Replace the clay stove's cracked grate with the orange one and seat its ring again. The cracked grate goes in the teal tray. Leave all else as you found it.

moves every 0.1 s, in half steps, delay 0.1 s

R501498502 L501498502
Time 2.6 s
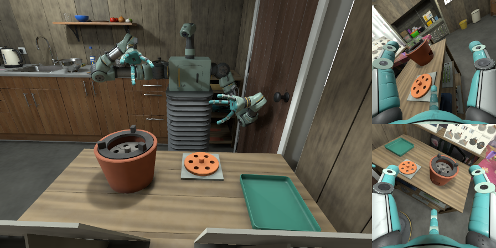C526 R440542486528550418405527484142t500418647i571541647m429541647e369555542 L542586477403507478478502598142t500582647i571459647m429459647e606631539

R501494502 L501494502
R501484502e501488498 L501484502e499486498
R503470503e501472498 L501470502e500472500
R503454503e501456498 L502454501e500456500
R503442503e503448495 L503442503e501448496
R501436502e502444493 L501438504e502446493
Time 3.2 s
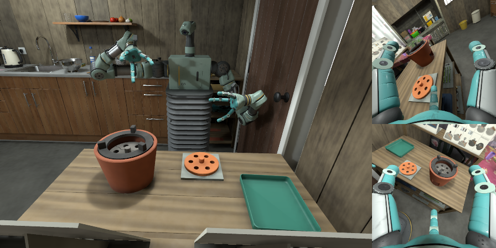C526 R440538486528550418405527484142t500418647i571541647m429541647e369551542 L542582477403507478478502598142t500582647i571459647m429459647e606627539

R501440502e502448493 L501442502e500448494
R501446502e501452496 L501448502e499450496
R501448502e501452498 L501448502e499450498
R501448502e500452500 L501448502e499450498
R503448503e499452498 L501448502e499450498
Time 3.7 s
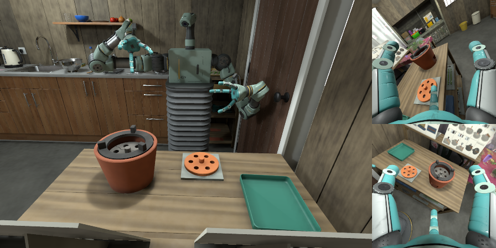C526 R440525485528550418405527484142t500418647i571541647m429541647e370539541 L542569477403507478478502598142t500582647i571459647m429459647e606616538

R503448503e499452498 L501450502e500450500
R503450503e500452500 L502450501e498450501
R501446502e500450500 L502448501e500448500
R501446502e500450500 L503446503e499448498
R501446502e501452498 L501448504e499450498
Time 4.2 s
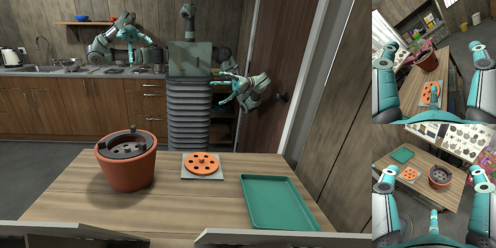C526 R440514485528550418405527484142t500418647i571541647m429541647e370528541 L542558477403507478478502598142t500582647i571459647m429459647e606604538

R501454504e500456500 L501452504e498452501
R501462504e497462505 L501462502e496456507
Re497476505 L501476502e498470507
hold
hold
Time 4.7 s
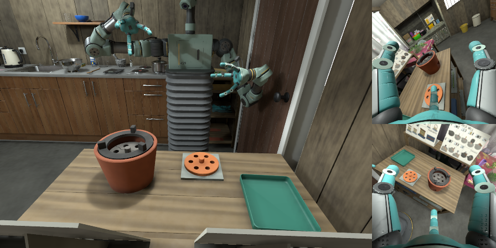C526 R440505486528550418405527484142t500418647i571541647m429541647e369518542 L542549477403507478478502598142t500582647i571459647m429459647e606594539

R502496501
hold
hold
hold
B504498497
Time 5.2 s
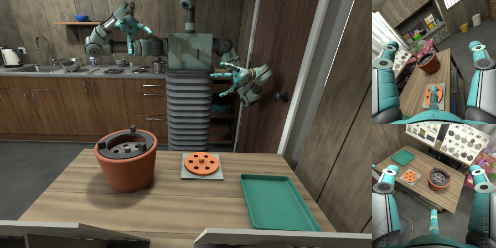C526 R440505485528550418405527484142t500418647i571541647m429541647e369518542 L542549477403507478478502598142t500582647i571459647m429459647e606594539

B512494492
B523488484
B533482477
B542477471
B549473466
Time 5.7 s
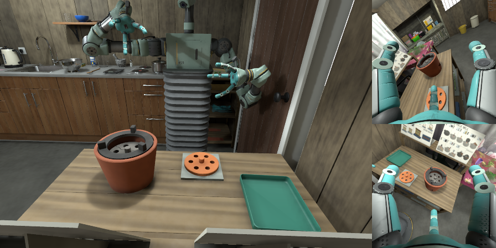C526 R433504481524550416404526488142t500418647i571541647m429541647e363518539 L534549468402507482482502598142t500582647i571459647m429459647e599594527

B553471463
B553471463
B551472464
B548474466
B542477470
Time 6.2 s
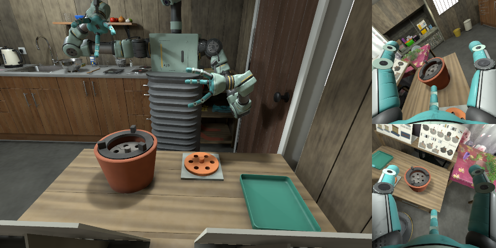C526 R402505464513550414404527501142t500418647i571541647m429541647e343518532 L501549439400507495495501600142t500582647i571459647m429459647e576594490

B534482476
B524487484
B513493492
hold
hold
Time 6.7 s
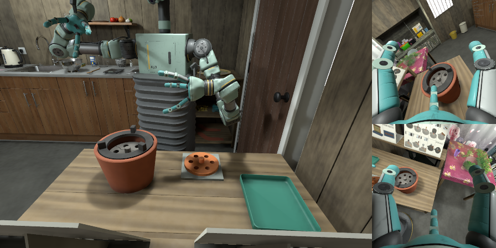C526 R384505457507550414404527508142t500418647i571541647m429541647e330518530 L481549424400507503503501600142t500582647i571459647m429459647e559594470

hold
hold
hold
hold
hold
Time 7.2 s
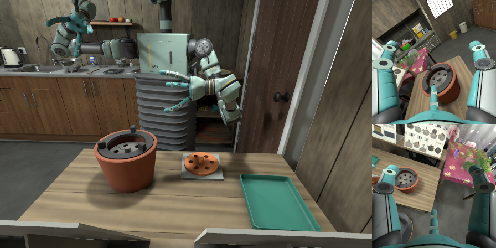C526 R385505458507550414404527508142t500418647i571541647m429541647e330518530 L482549425400507503503502600142t500582647i571459647m429459647e559594470

hold
hold
hold
hold
Rt500501500i499500500m501500500 L504496501t500499500i499500500m501501500
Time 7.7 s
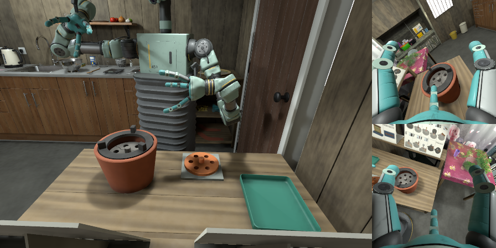C526 R385505458507550413404527508142t500418647i571541647m429541647e330518530 L482549425400507503503502600142t500582647i571459647m429459647e559594470

R503504505504498493500t500509500i492496500m508496500 L522482505508496500500t500491500i492505500m508505500
R509512510509496487500t500512500i490494500m510494500 L546464511516492498500t500488500i490506500m510506500
R521520515517494479500t500511500i491494500m509494500 L575440518526488497500t500489500i490506500m510505500
R533524514522494474500t500507499i491495499m509495499 L594424521532486496500t500492500i491505500m510505500
R550530508527496470500t500506500i491495500m509495500 L605414520538482496500t500494500i490506500m510505500e560454486
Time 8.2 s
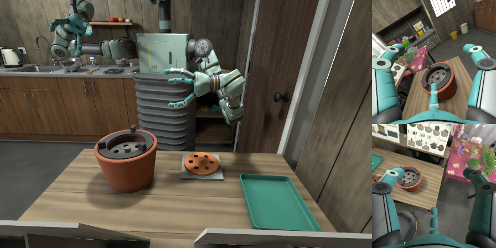C526 R386507459512553416406533507124t500430647i561535647m439535647e330520530 L488544426400508499499493600124t500570647i561465647m439465647e564592470

R564532498530498472500t500505500i492495500m508495500 L602410519542478495500t500495500i490505500m509506500
R581536487535502474500t500506500i496498500m504498500 L591410518542476495500t500495500i491505500m509506500
R593538476536506478500t500505500i500500499m500500499 L579412517542476493500t500493500i490506500m510506500
R602542463537510482500t500503501i491495500m509495500 L564414514539474492500t500492500i490506500m510506500
R605544452538512486500t500499500i499499500m501499500 L553416513539472492500t500491500i490506500m510506500e556414469
